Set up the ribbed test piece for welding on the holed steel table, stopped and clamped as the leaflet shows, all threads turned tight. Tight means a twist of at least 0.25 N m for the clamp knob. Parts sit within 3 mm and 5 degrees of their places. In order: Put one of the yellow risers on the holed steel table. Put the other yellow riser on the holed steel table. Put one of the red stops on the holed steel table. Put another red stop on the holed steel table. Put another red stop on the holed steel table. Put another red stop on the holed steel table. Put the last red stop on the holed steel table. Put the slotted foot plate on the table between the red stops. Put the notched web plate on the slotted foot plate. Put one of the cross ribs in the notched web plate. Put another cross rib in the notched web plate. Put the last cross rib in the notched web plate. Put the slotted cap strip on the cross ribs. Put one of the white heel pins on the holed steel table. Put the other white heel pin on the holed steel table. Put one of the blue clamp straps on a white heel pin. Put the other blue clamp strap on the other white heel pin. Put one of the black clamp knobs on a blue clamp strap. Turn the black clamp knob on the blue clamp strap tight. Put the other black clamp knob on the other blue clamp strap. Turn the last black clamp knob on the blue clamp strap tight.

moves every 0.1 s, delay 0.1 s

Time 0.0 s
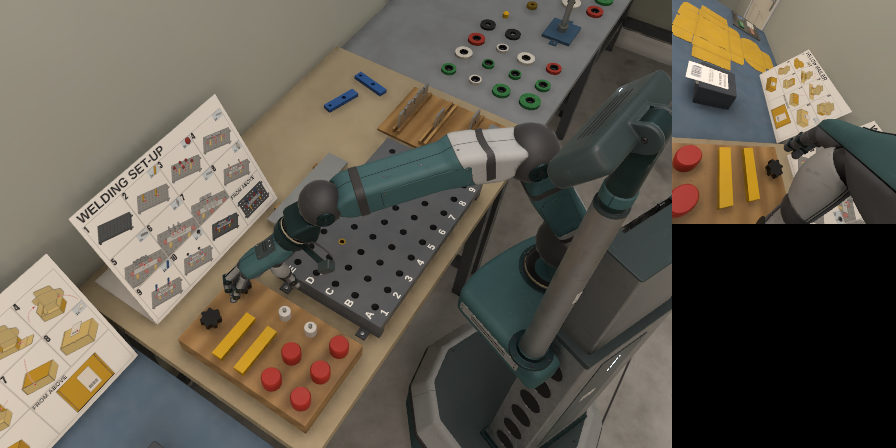C553 R466757403500600499402500479096t515488623i521606624m504606625e579696433

hold
R500499500
R500496500e500496500
R500491500e500491500
R501486500e500485500
R501482500e500481500
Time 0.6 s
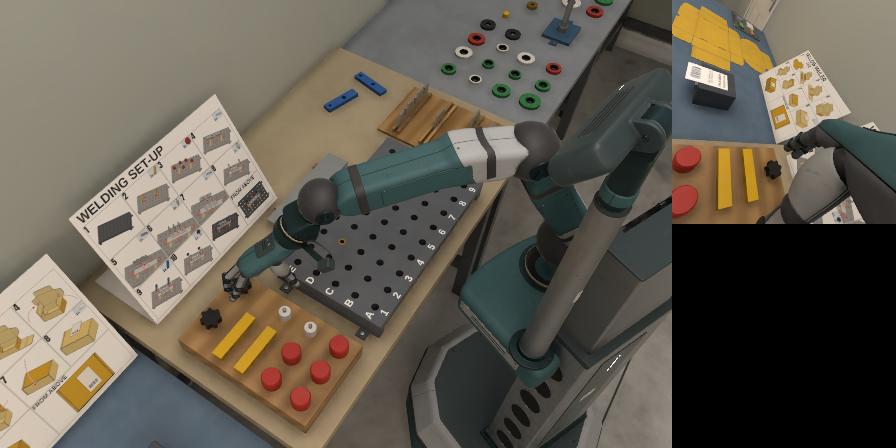C553 R466754403500600499402500479096t515488623i521606624m504606625e579692433

R500478500e500478500
R500475500e500477500
R500472501e500477500
R500474501e500477500
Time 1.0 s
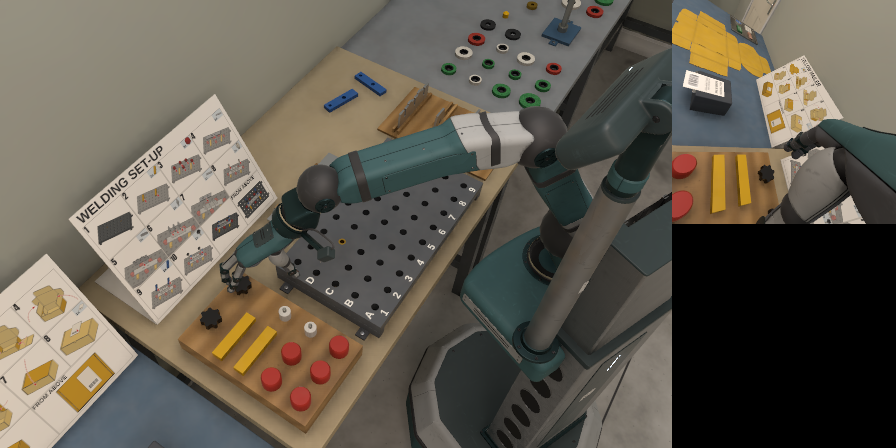C553 R466745403500600499402500479096t515488623i521606624m504606625e580683433

R500475500e500477500
R500477500e500477500
R500477500e500478500
R500479500e500478500
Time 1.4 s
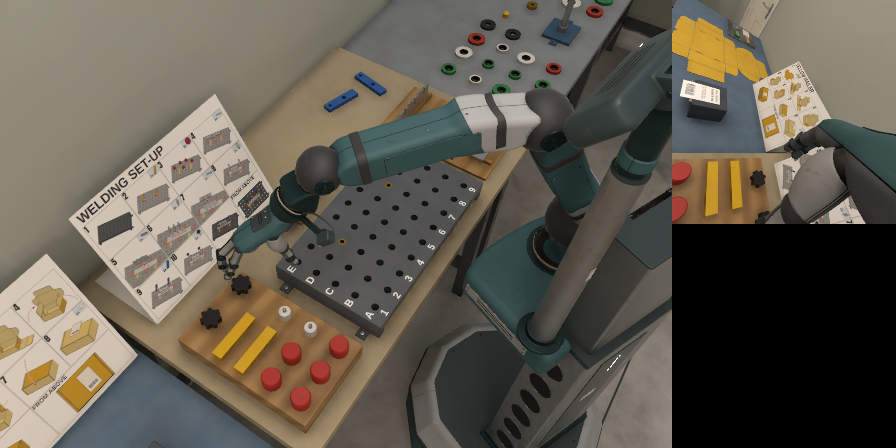C553 R466736403500600499402500479096t515488623i521606624m504606625e580676433

R500478500e500478500
R500477500e500478500
R501478500e500478500
R500478500e500478500
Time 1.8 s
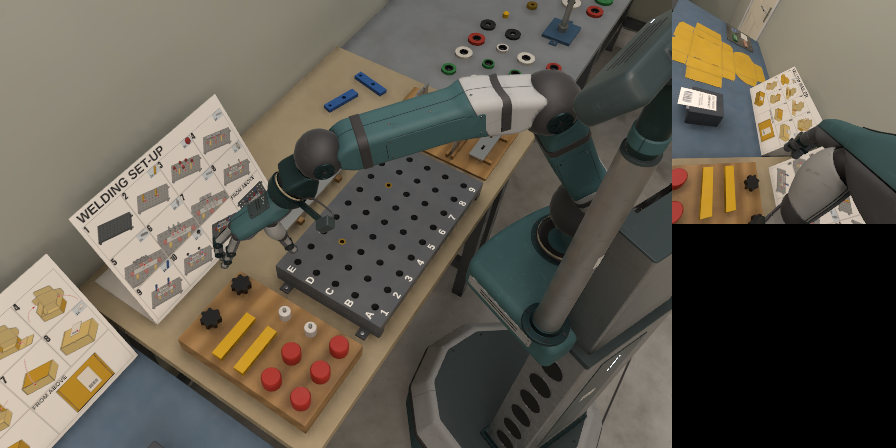C553 R466727403500600499402500479096t515488623i521606624m504606625e580667433

R500478500e500478500
R500477500e500478500
R501479500e500478500
R500478500e500478500
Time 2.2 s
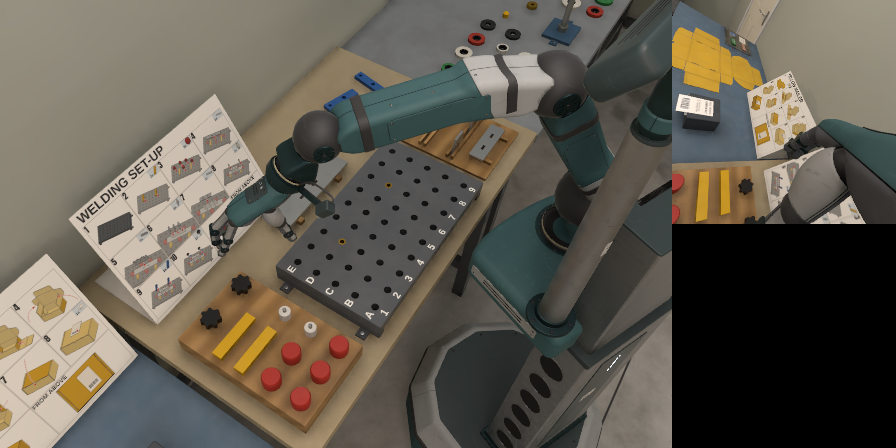C553 R466718403500600499402500479096t515488623i521606624m504606625e580658433

R500478500e500478500
R500477501e500478500
R500478501e500478500
R500478500e500478500
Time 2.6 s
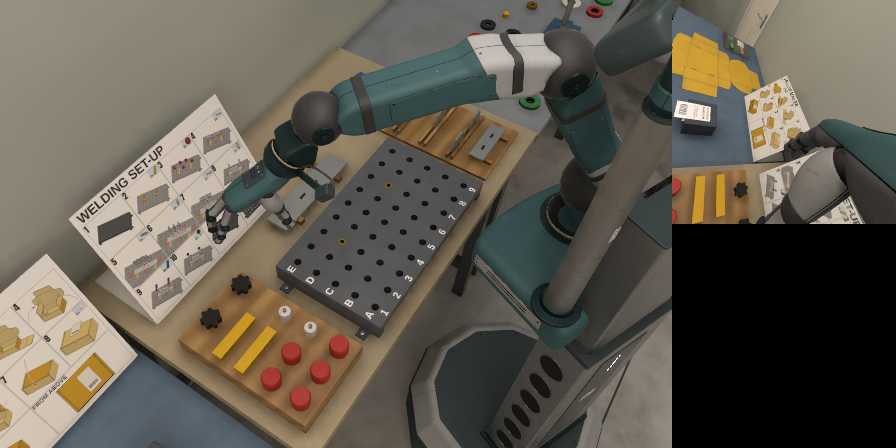C553 R466707403500600499402500479096t515488623i521606624m504606625e580646433

R500478500e500478500
R501479500e500478500
R501478500e500478500
R500479500e500478500
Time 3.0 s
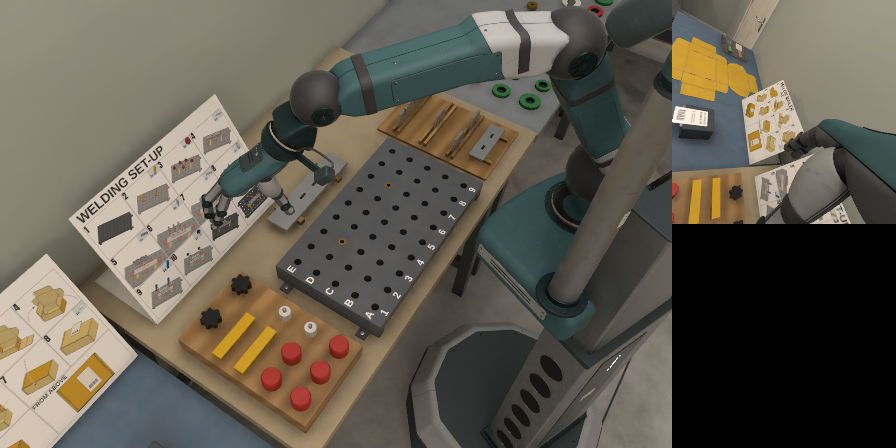C553 R466699403500600499402500479096t515488623i521606624m504606625e580640433

R500479500e500478500
R500481500e500478500
R500483500e500478500
R500488500e500484500
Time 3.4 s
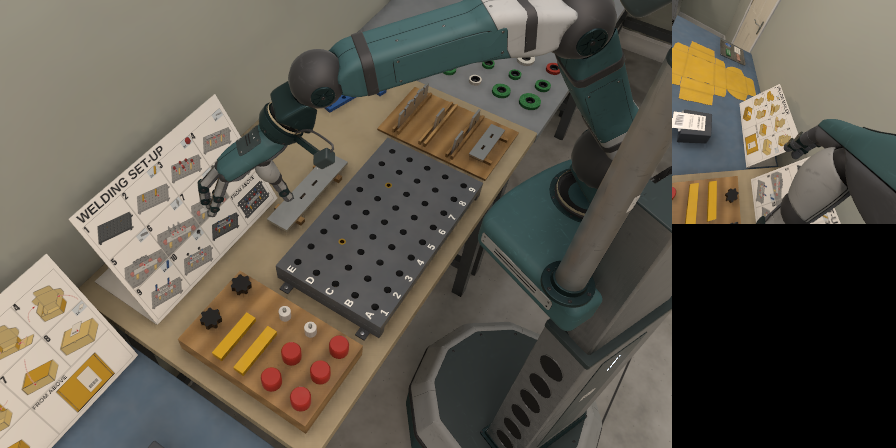C553 R466691403500600499402500479096t515488623i521606624m504606625e580630433

R501493500e500492500
hold
hold
R500499501
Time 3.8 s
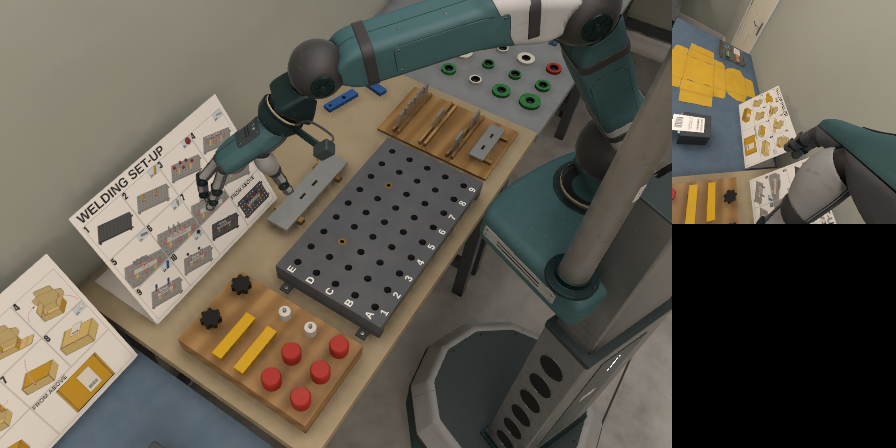C553 R466688403500600499402500479096t515488623i521606624m504606625e580626433

hold
hold
R498504497496505499500t500509501i500491501m500491500
R495509493492510499500t500512501i500488501m500488500
R493514490490513499500t500512501i500486501m500488500
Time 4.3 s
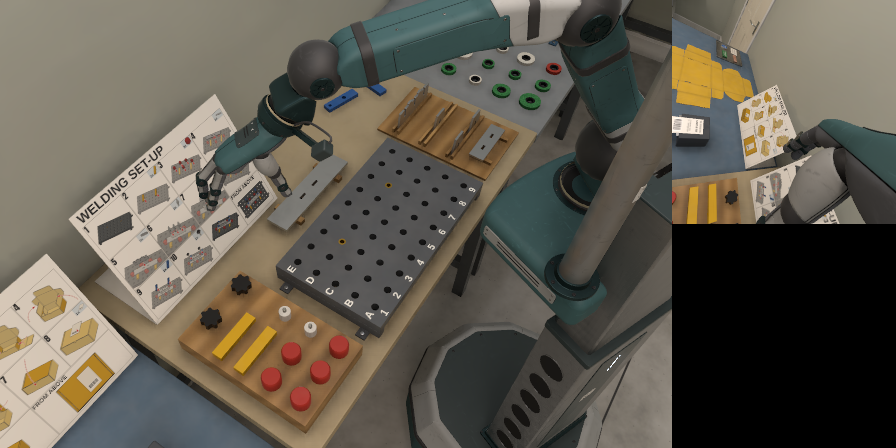C553 R465689402501600494401500486088t515495624i521597626m504599625e578627432

R493515489489514499500t500512500i500489500m500488500
R493515489488514500500t500512500i500489500m500488500
R493515489487515500500t500512500i500489500m500488500
R494516488487514501500t500512500i500489500m500488500
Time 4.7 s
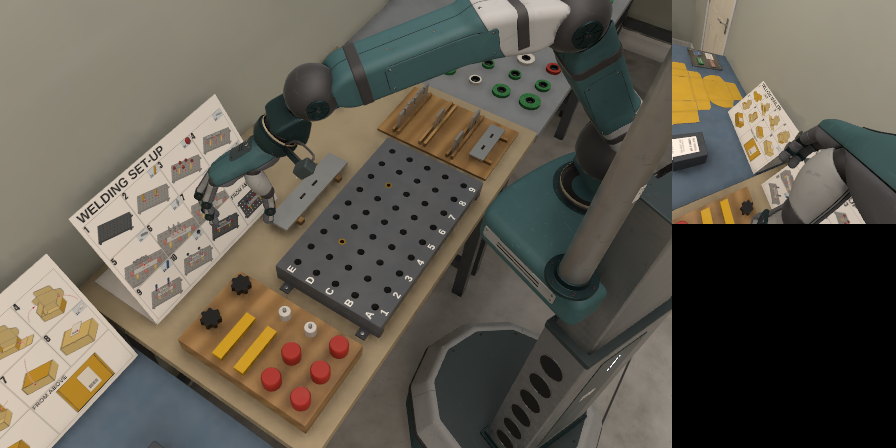C553 R462696397499597477400500506060t515509624i521583626m504585625e576628431

R493517488486514502500t500511500i500488500m500488500
R493519488486513503500t500510500i500493500m500489500
R493519487486513503500t500507500i500494500m500495500
R493522486485512504500t500502500m500497500
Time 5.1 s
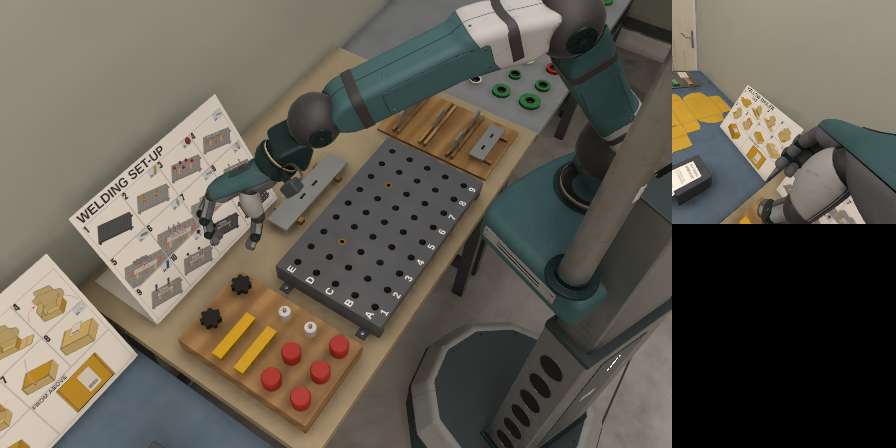C553 R459703391490591459403500525036t515521625i521573626m504572625e574630430

R492526485485511505500t500499500
R492535485485510506500t500505499i500495499m500497499
R493543487486509506500t500500499i500499500m500499500
R495551491489506504500t500502500
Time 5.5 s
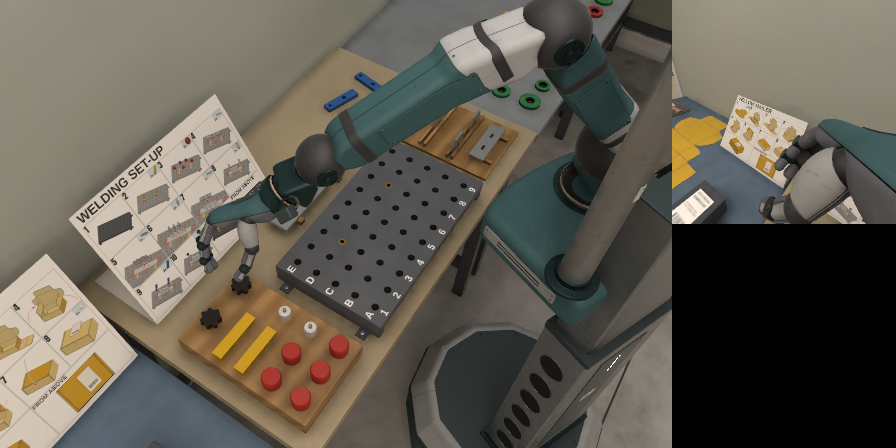C553 R455714385478581445407500537031t515523624i521569625m504570625e571632428

R497554494494503503500i500502500
R499556497497501501500
R500556500
R500557501
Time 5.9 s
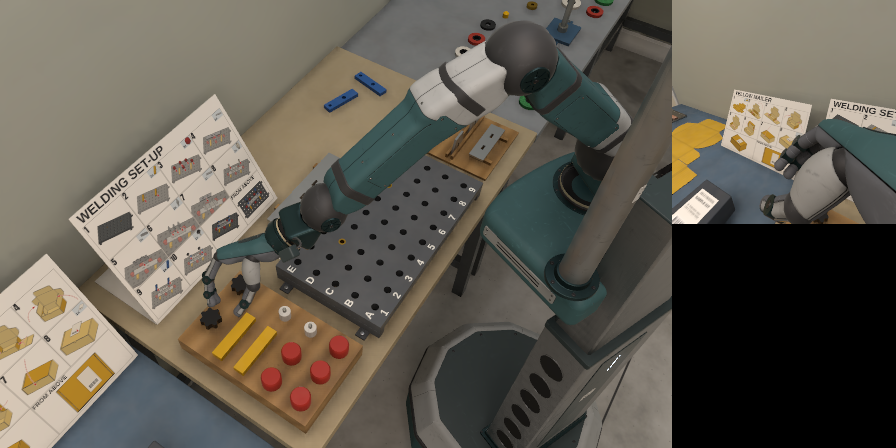C553 R454736382473576440409500541032t515523624i521570625m504570625e561640424

R500556501
R500556501
R500555501
R500552501
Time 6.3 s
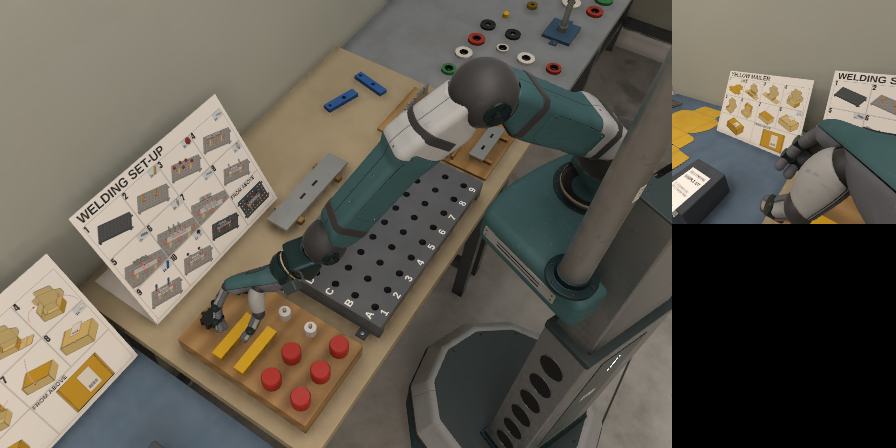C553 R454763382473576440409500541032t515524624i521570625m504570625e548657420

R500547501
R500537501
R501526501
R501513501
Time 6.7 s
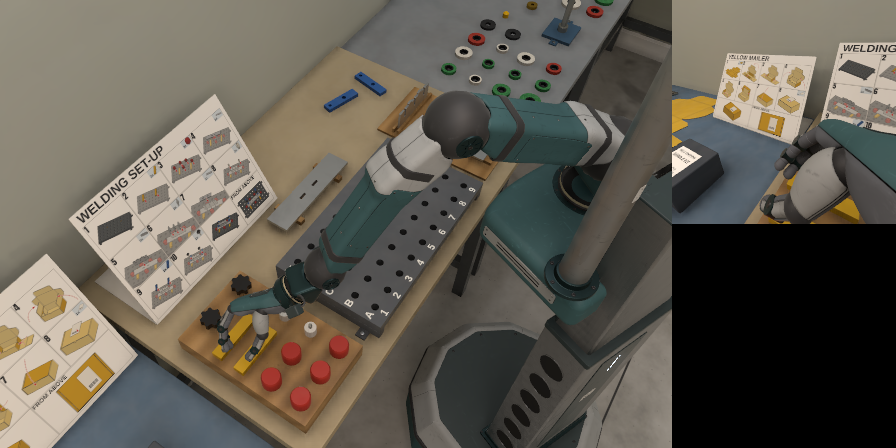C553 R454779382473576440409500541032t515524624i521570625m504570625e543668418

hold
hold
R500499501500500500500
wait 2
R500500500t500499500i500502500
Rt500491501i499511502m500491494
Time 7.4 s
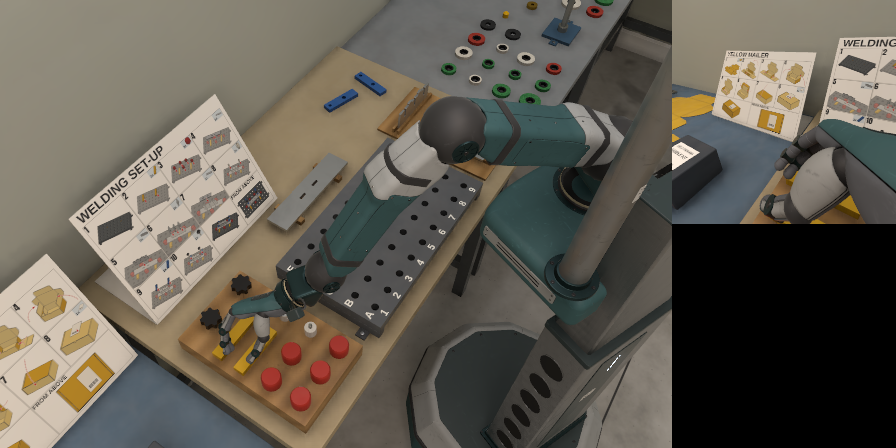C553 R454780382473575440409500541032t515524624i521571625m504570625e542669418

Rt500479502i497522502m501478478
Rt500470500i495530499m502474459
Rt500475498i495522497m501482460
Rt500483496i498514496m501495472
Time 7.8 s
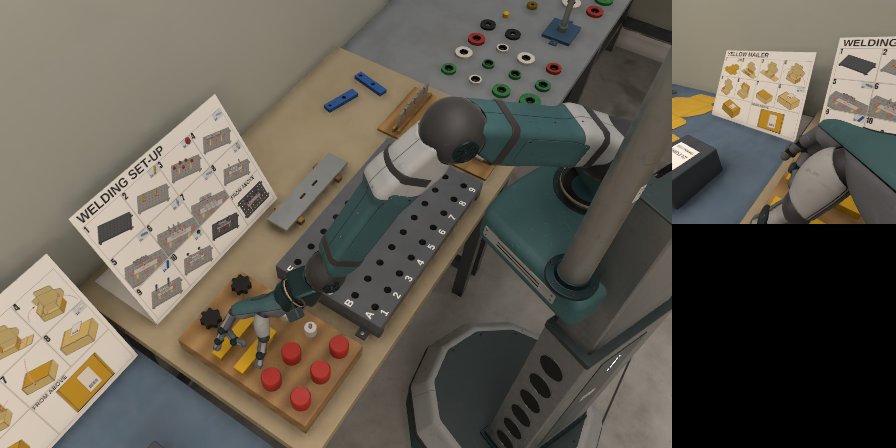C553 R454780382473575440409500541061t515496625i517600626m505543588e542669418

Rt500492498i498505498m501499490
Rm500500495
Rm500500497
hold
Ri500503499
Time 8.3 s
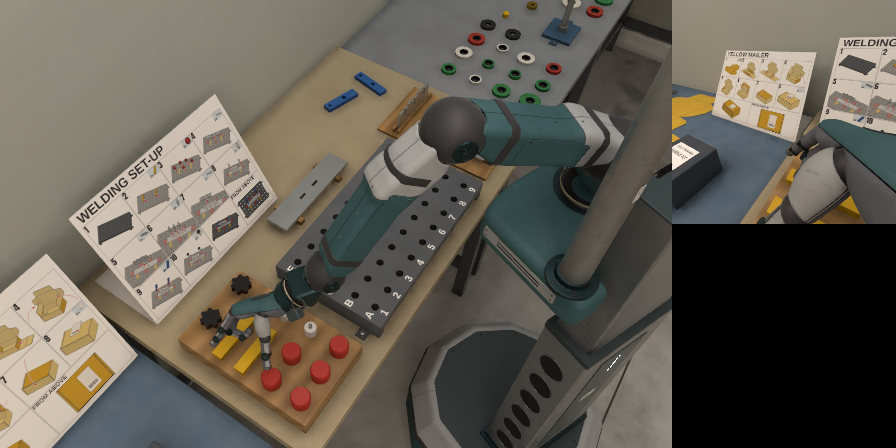C553 R454780382473575440409500541070t515488623i515603625m506543575e542669418

B496500496
B483500483
B467501466
R502499499 B455502454
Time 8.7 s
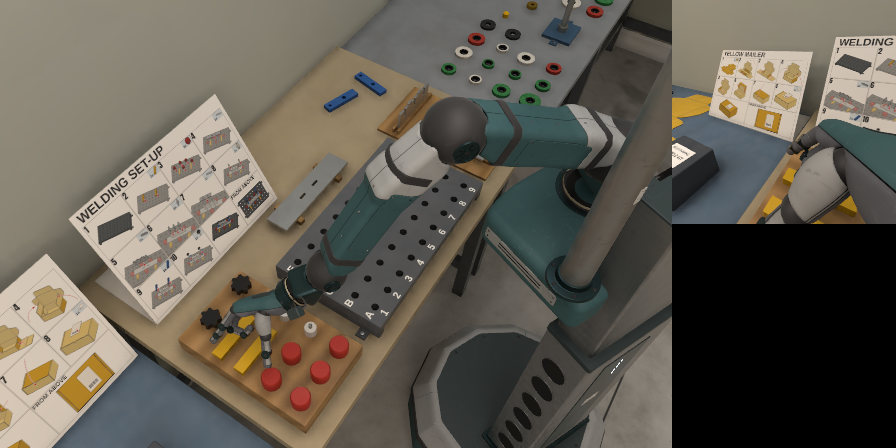C553 R455780385471575441411500545071t515488623i515605624m506543574e545669417

R501499500 B452502452
B458502458
B473501472
R500500501
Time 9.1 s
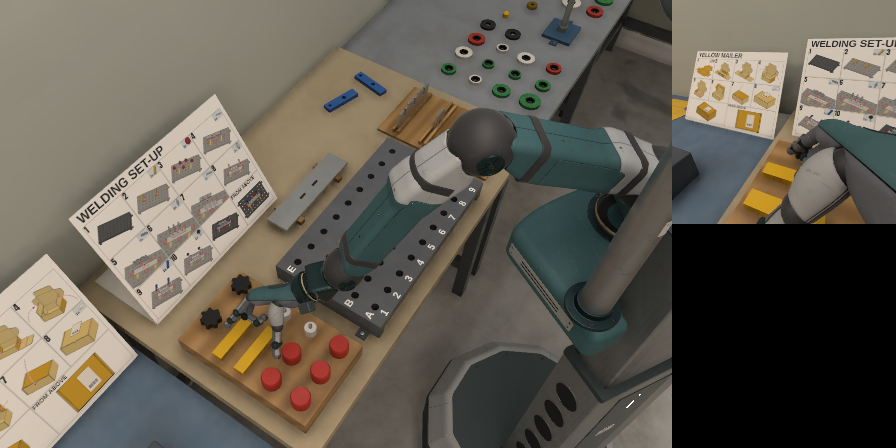C553 R459780391464576445417500555071t515488623i515605624m506543574e552669413

R500500500
hold
R500500499
hold
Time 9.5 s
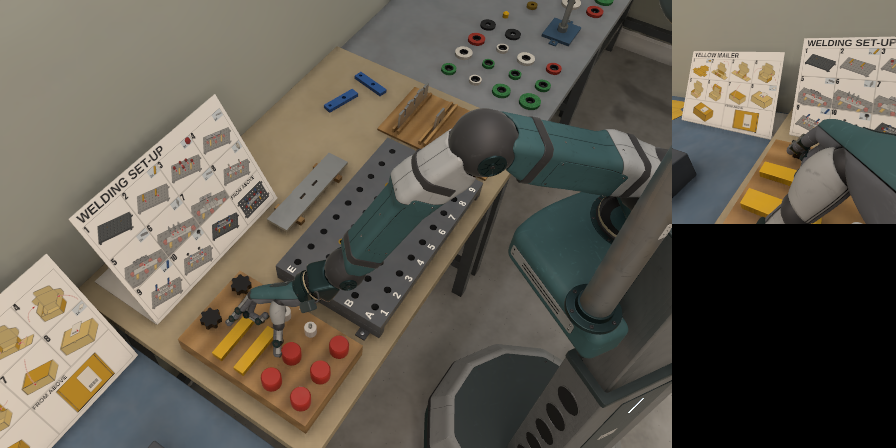C553 R460780390464575445417500556071t515488623i515605624m506543574e553669412

hold
R500500501
hold
hold
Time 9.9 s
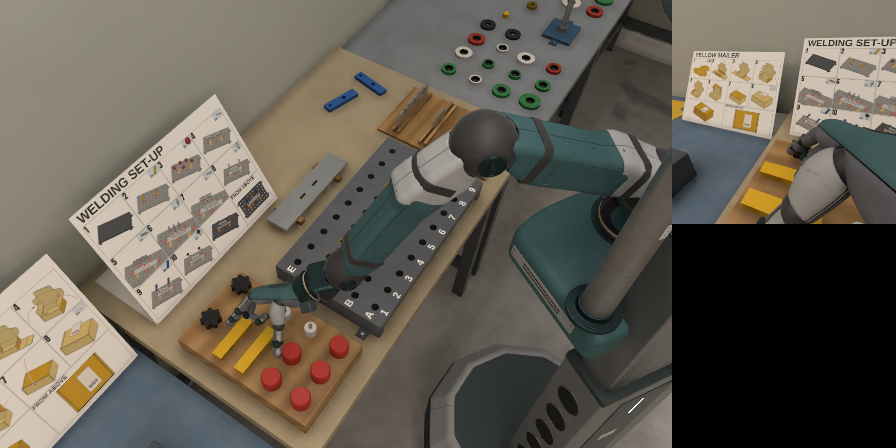C553 R460780391464575445417500556071t515488623i515605624m506543574e553669412

R501506502t500509501i500491501
R501513503t500511501i500488501
R501515503t500515501i500487501
R500512501500500500500t500512500i500488500
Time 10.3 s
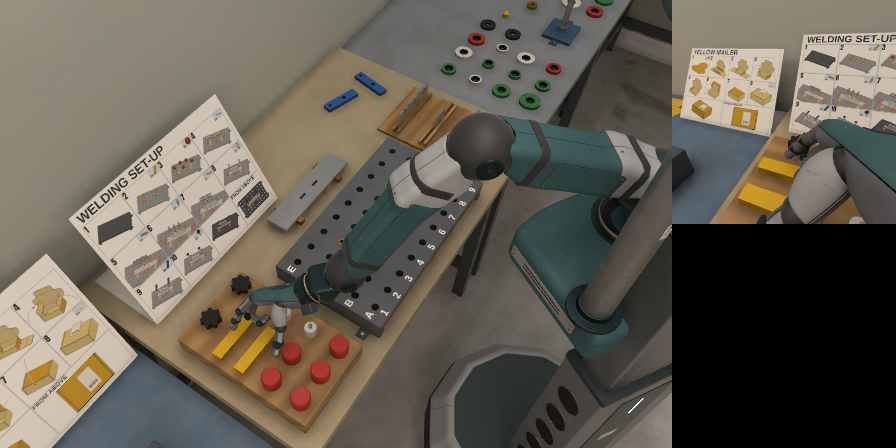C553 R460783391464576446417500556057t515497624i515595625m506543574e552671412

R500507501t500512500i500487500
R500504500t500513500i500488500
Rt500513500i500488500
R501500500t500511500i500489500
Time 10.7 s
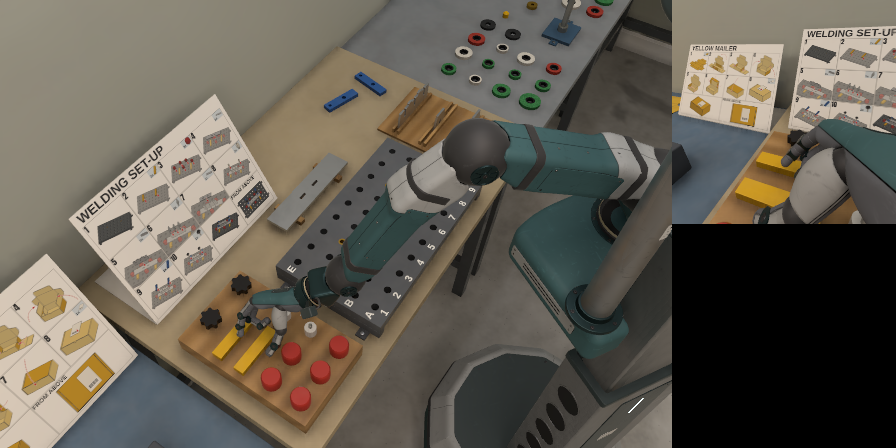C553 R460786391464576446417500556032t515514624i515579625m506543574e551674412

Rt500509500i500495500
Rt500502500i500495500
Rt500502500
Ri500496500
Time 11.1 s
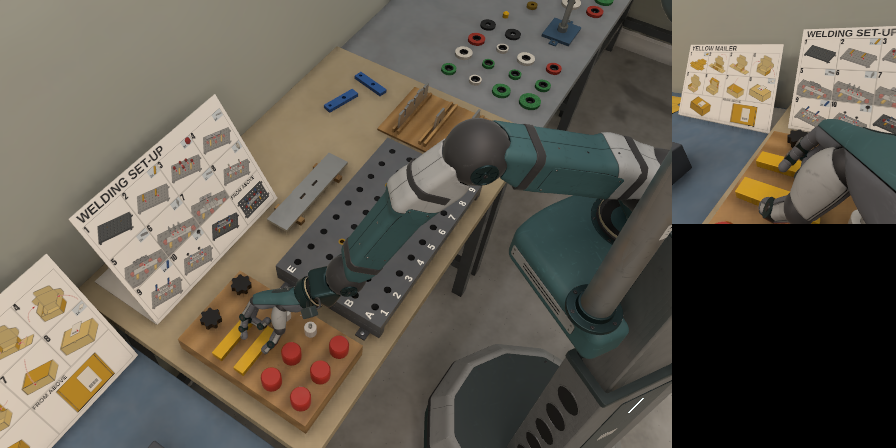C553 R460786391464576446417500556022t515521625i515571625m506543574e551673412

R500502500t500503500i500499500
R500509500t501508499i501492499m500500499
R500516500t500502500i500501500m500500501
R500518500i500501500m500500501
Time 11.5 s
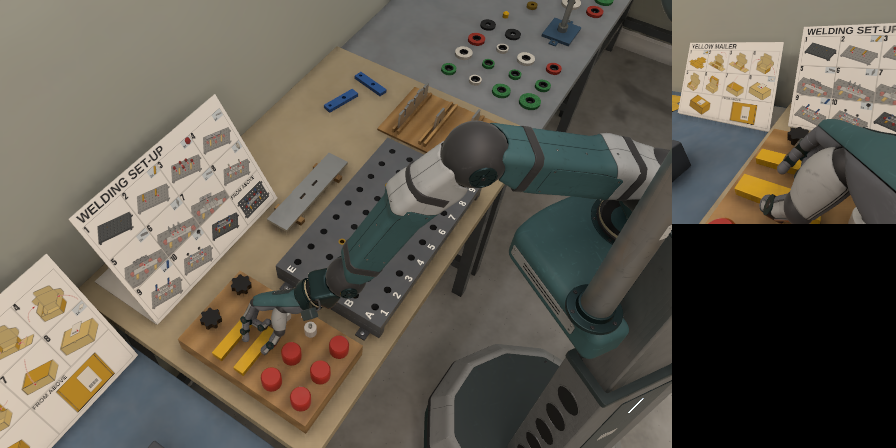C553 R460789391464576446417500556014t516526624i516567625m506543574e550676412

R501515500
R501508500
R500503501
Rt500499500
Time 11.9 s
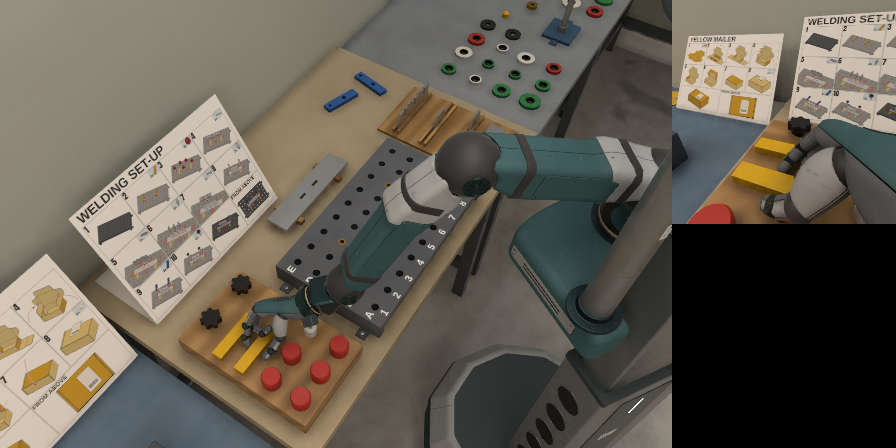C553 R460793391464576446417500556018t515524624i515570625m506543575e549680412

Rt500505500i500495500
hold
hold
Rt500505500i500495500
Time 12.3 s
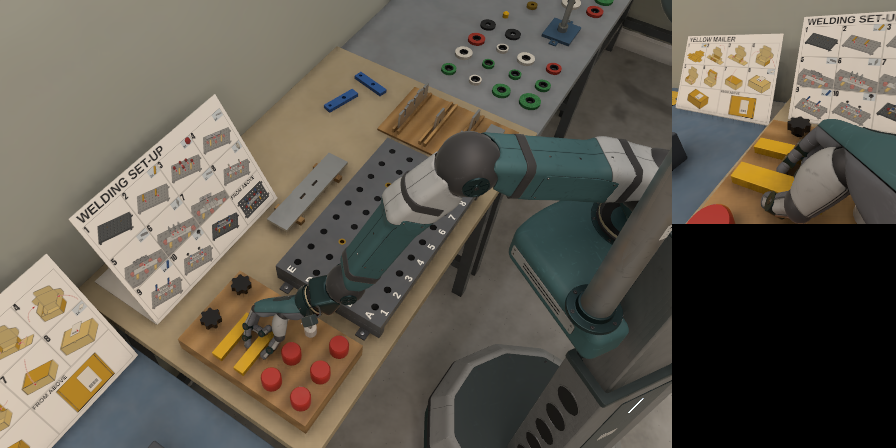C553 R460793392464576446417500556012t516528625i516566625m506543575e549680412

Rt500504500i500495500
Rt500502499i500497499
Rt500508497i501492497m500500498
Rt501514495i502486495m500500497
R501497500t501516495i502485495
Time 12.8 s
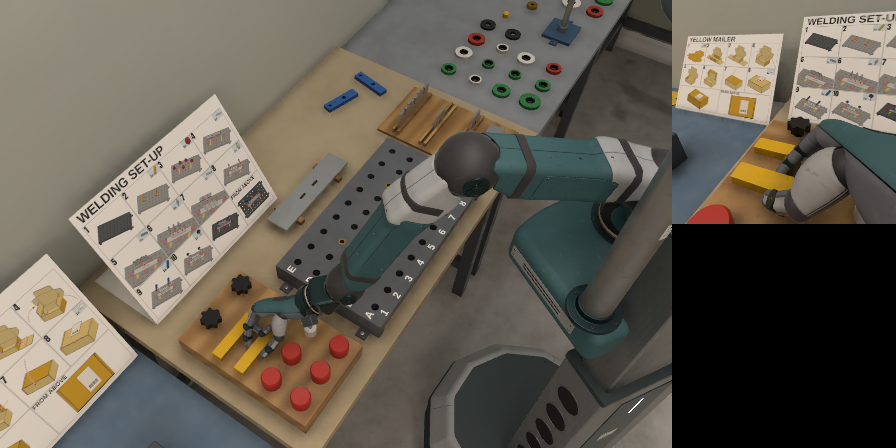C553 R460794392464576446417500556009t516530624i516564625m506543573e549680412

R501486500i502485495m500500497
R500473500m500500497
R502465500m500500497
R505465500m500500497
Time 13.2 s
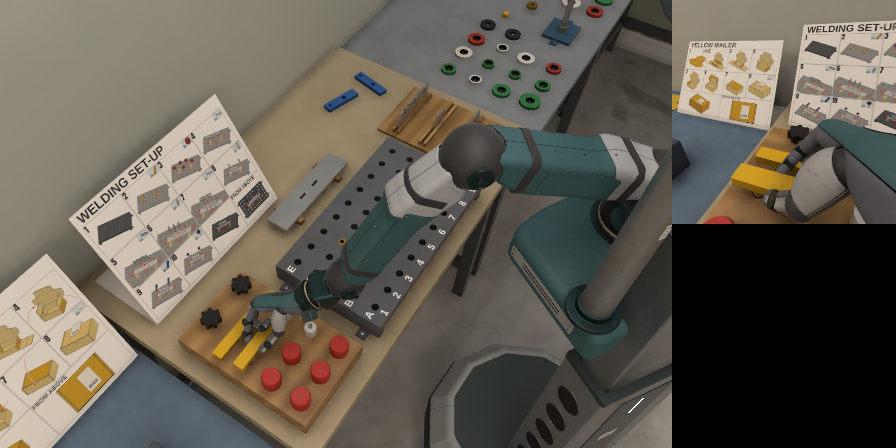C553 R460787392463576446417500556008t515530624i515564625m506544570e550676412

R508473499
R509482499m500500497
R506491499
Rm500500497
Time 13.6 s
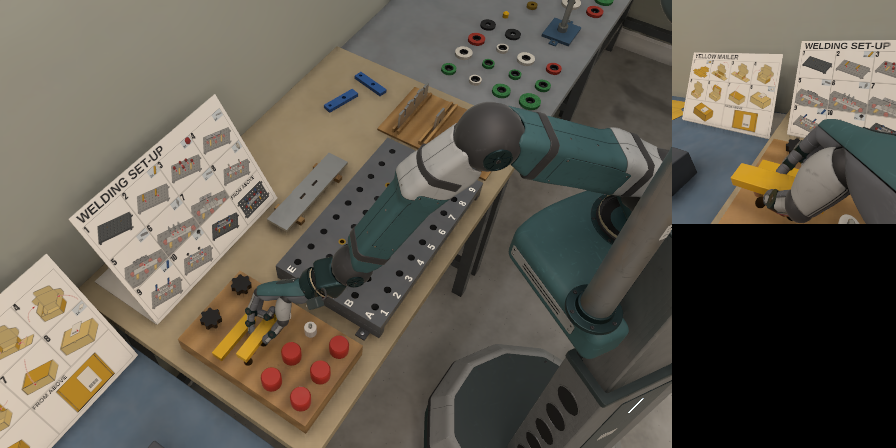C553 R463777392464576446417500556008t515530624i515564625m506544566e554665412

R501499499
Rt503515496m500501497
hold
B500500493
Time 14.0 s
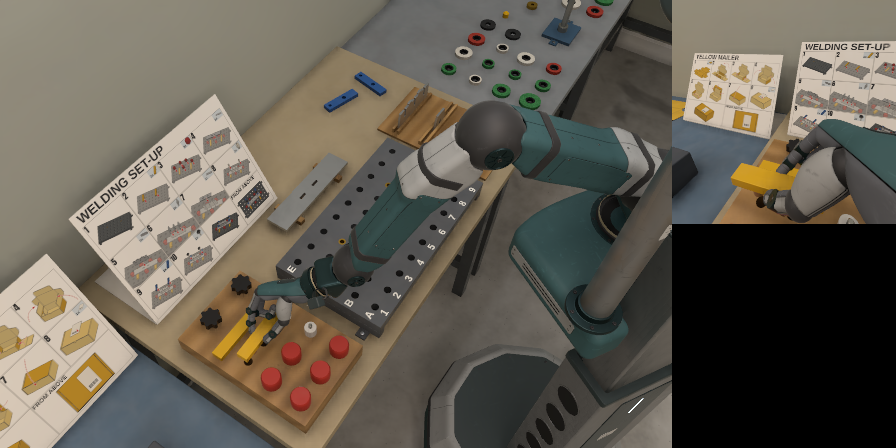C553 R463777391464576445417500556009t515530624i515564625m506544564e555665412

B500500480
R500499501 B500500464
R500499502 B500500450
B500500439
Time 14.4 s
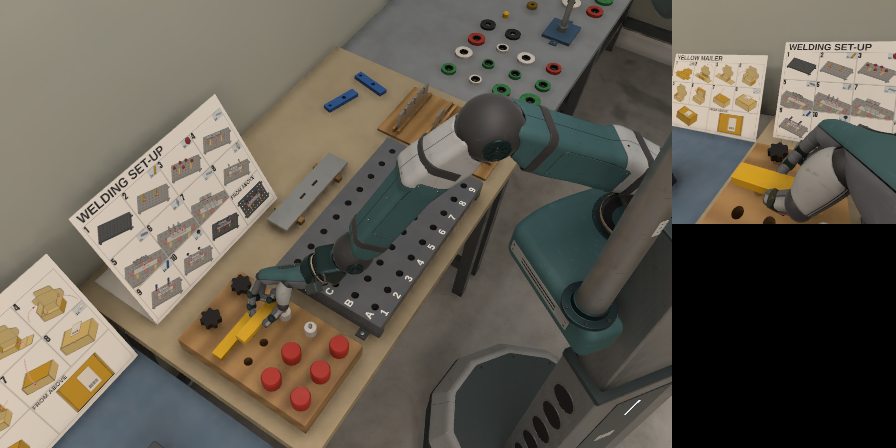C553 R462777407459576449422500563009t515530624i515564625m506545563e555665419

R501498501 B500500430
R501498501 B500500425
B500500422
R501499501 B501500423
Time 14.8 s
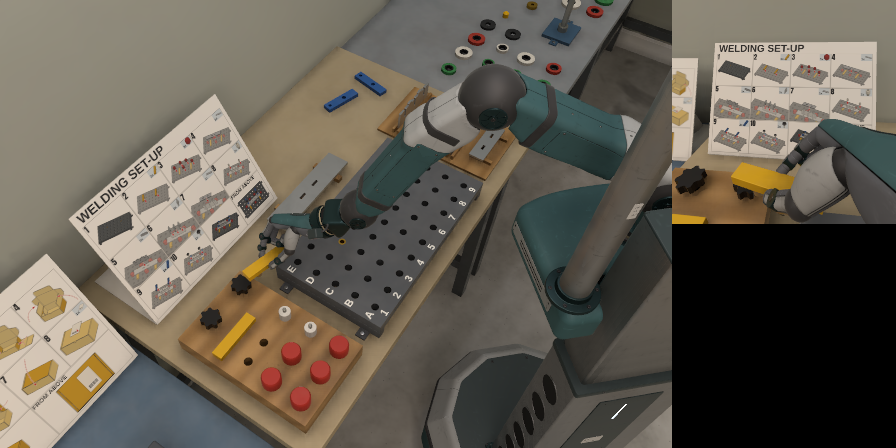C553 R466777444449576459437500578009t515530624i515564625m506545563e559665436

B501500427
R501499500 B501500434
R501499499500500501500 B500500443
B500500455
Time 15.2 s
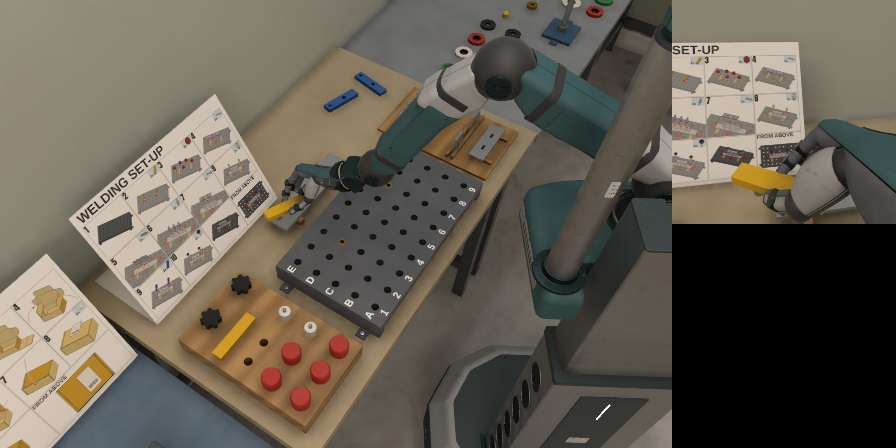C553 R476777476442575469453500588009t515530624i515564625m506545563e566665451

R500499499 B500500469
B501500485
R500499498 B499500495
B494500495
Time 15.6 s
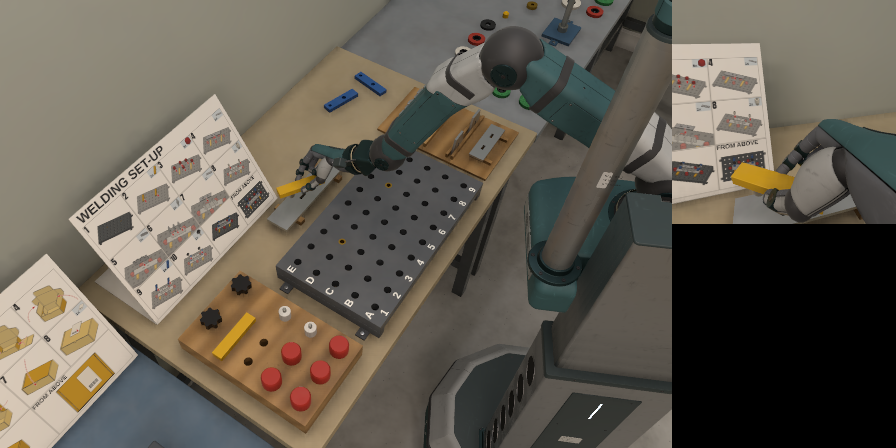C553 R480777485440575473459500591009t515530624i515564625m506545563e569665455

B486500490
B479500485
B472501481
R500498500 B467501476
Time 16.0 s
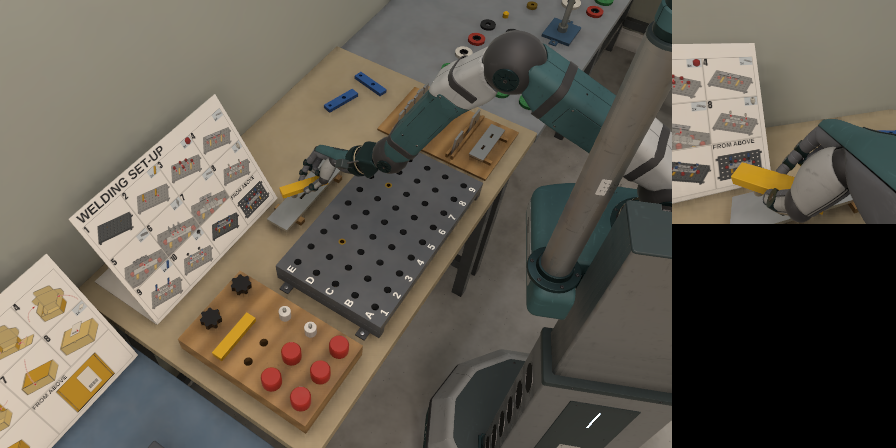C553 R483777484439575476463500593009t515530624i515564625m506545563e570665450

B460501471
B455501467
R501499500 B449502460
B444502455
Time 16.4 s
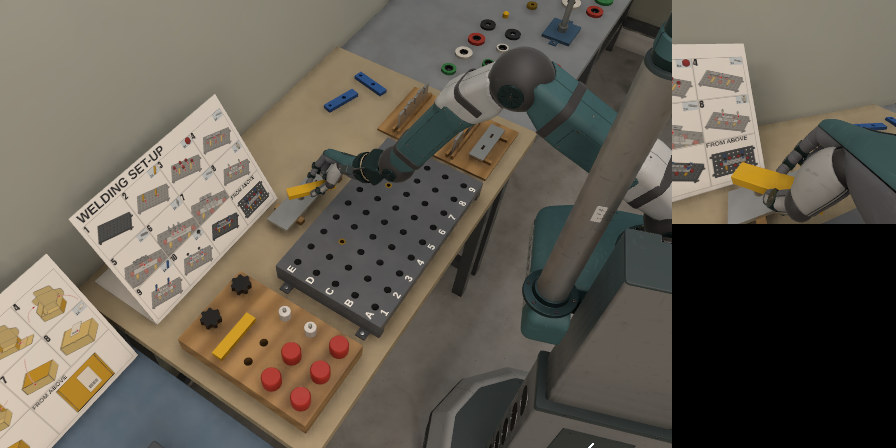C553 R488777482437575482472500596009t515530624i515564625m506545563e571665439

B439503451
B436503448
B433503445
R501499500 B429503444
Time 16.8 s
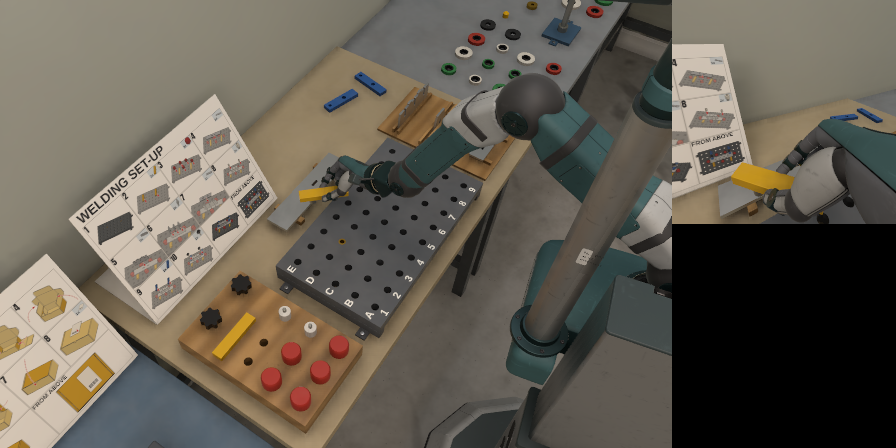C553 R494777478435575490485500599009t515530624i515564625m506545563e571665427

B426504440
B425504438
B424504438
B423505439
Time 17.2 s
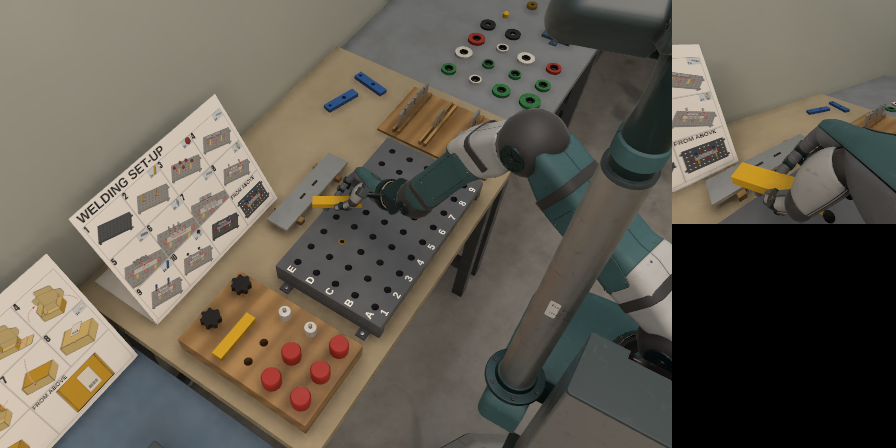C553 R502777471434575502502500600009t515530624i515564625m506545563e569665408

B423505437
B424505439
B425504441
B427504442
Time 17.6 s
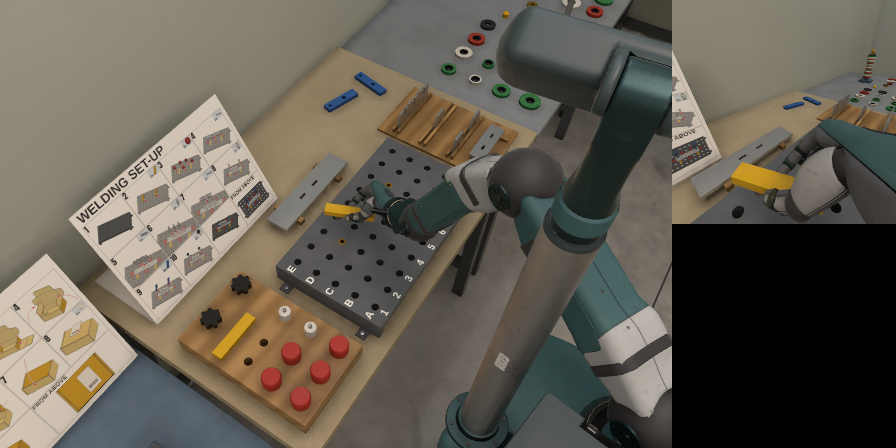C553 R509777463436575515522500597009t515530624i515564625m506545563e561665385

B429504443
B432504445
B436504449
B440503452
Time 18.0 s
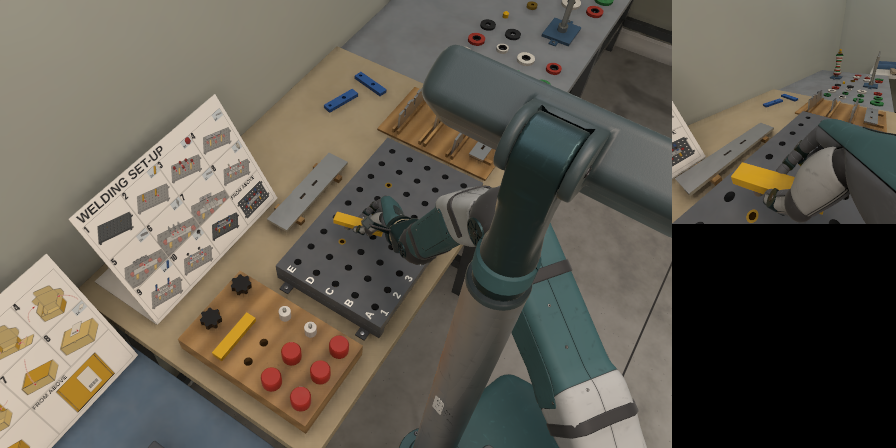C553 R514777455439575525538500593009t515530624i515564625m506545563e552665370

B444503457
B449502461
B455502465
R500499500 B461502470
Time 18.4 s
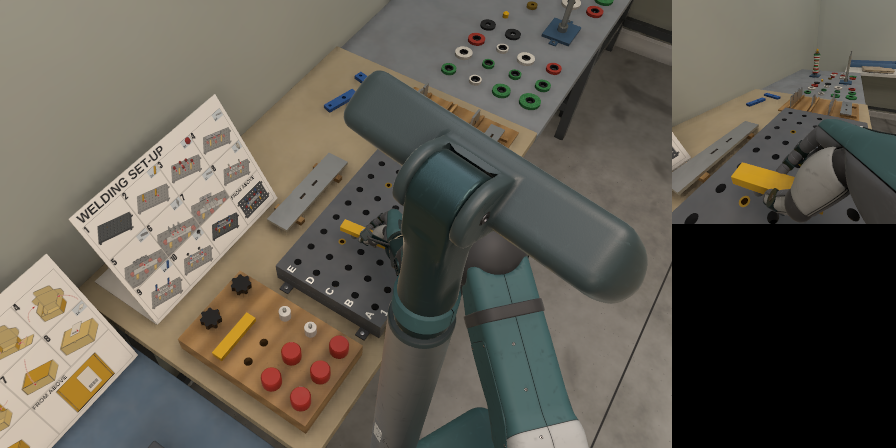C553 R516777449443575532549500587009t515530624i515564625m506545563e544665359

B467501475
B473501482
R499499499 B479501487
B485501491
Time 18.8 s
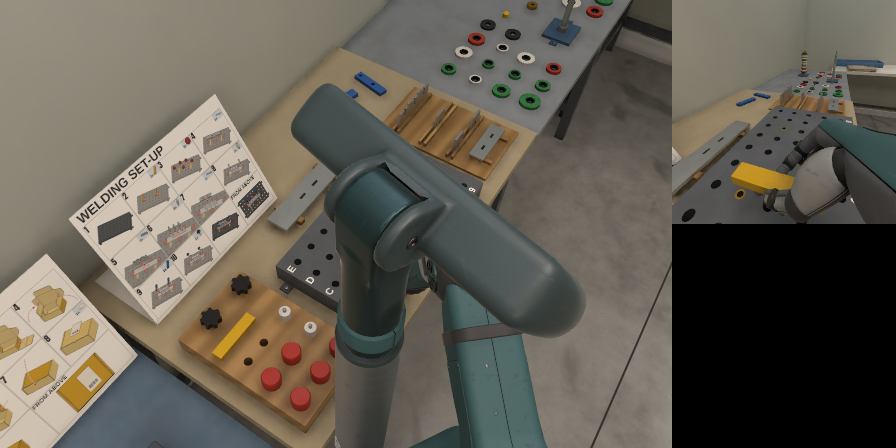C553 R517777445445575536554500584009t515530624i515564625m506545563e540665355

B493501496
hold
hold
hold
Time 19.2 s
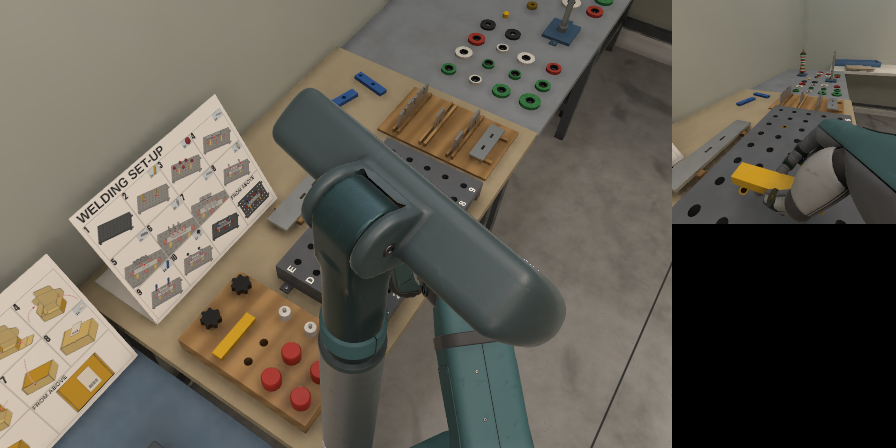C553 R516777444445575536555500584009t515530624i515564625m506545563e537665353

hold
hold
hold
hold
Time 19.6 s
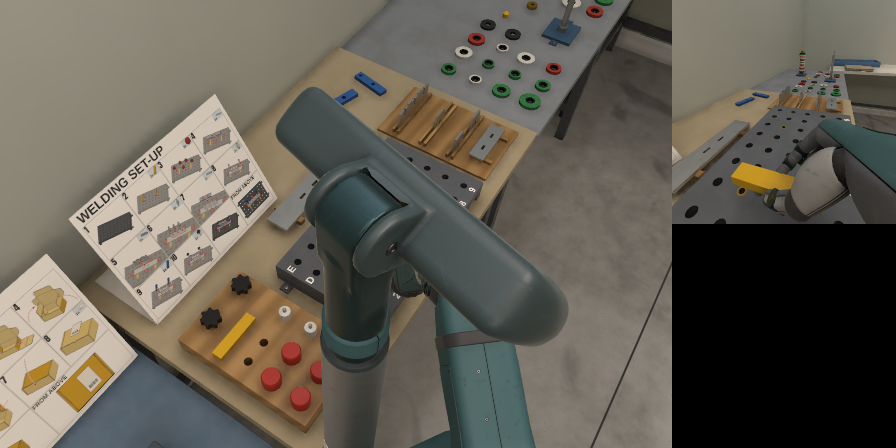C553 R516777444445575536555500583009t515530624i515564625m506545563e538665353

hold
R501500500 B500500500
R505507502499502501500
R509515504498503502500
R508518503
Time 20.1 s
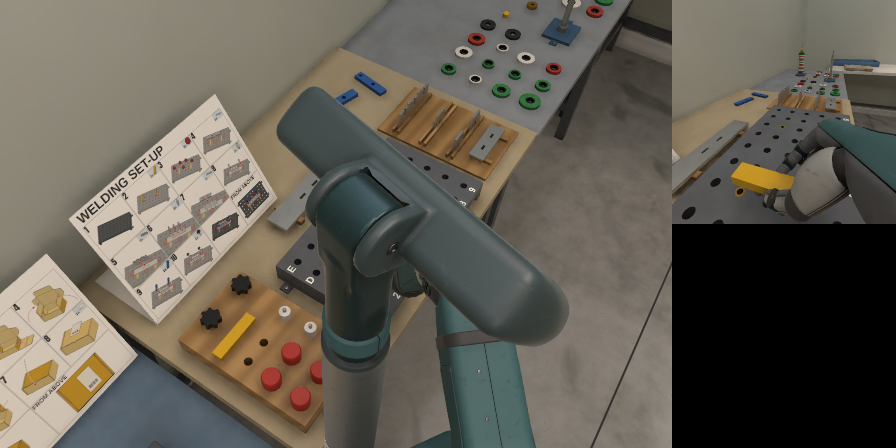C553 R518779445445575537556501583009t515530624i515564625m506545563e538668355

R505515502
R502509500500500500500
R501503499
R501500499
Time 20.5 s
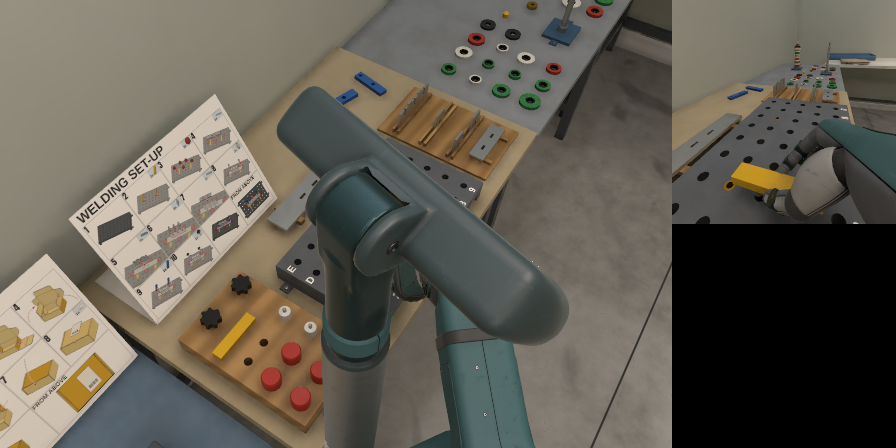C553 R519785446445575537558502582009t515530624i515564625m506545563e539671356

hold
hold
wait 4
R501498499
hold
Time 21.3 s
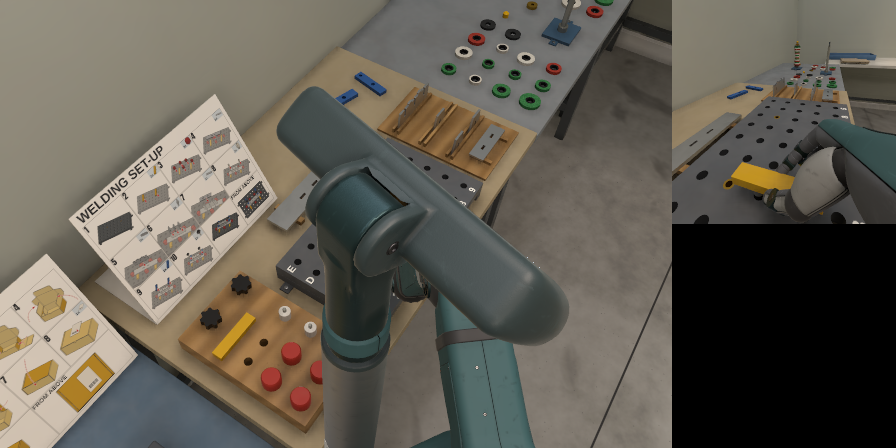C553 R519785446445575537558502582009t515530624i515564625m506545563e539672356

hold
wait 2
R499500500501499499500
R499502500501498498500
R499503499
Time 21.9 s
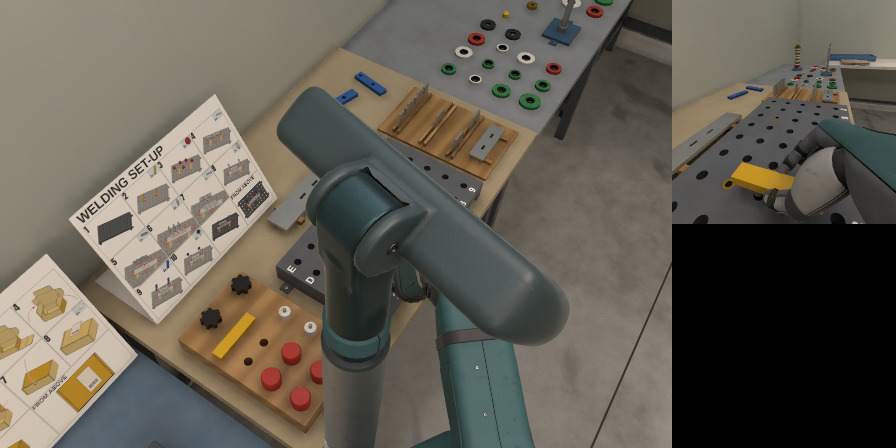C553 R519786446446576536557501582009t515530624i515564625m506545563e539672356

R500504499
R500505499
R500505499
R500505500
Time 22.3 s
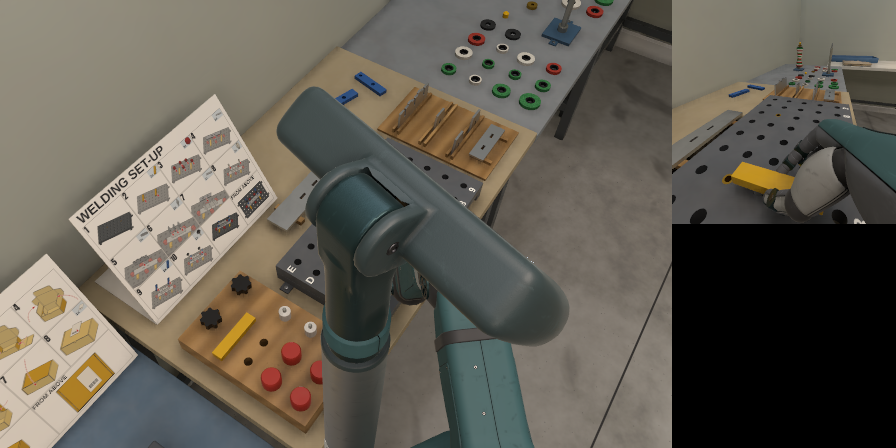C553 R519788446446576536556500583009t515530624i515564625m506545563e539674357

R500505499
R501505499
R501504499
R500505499
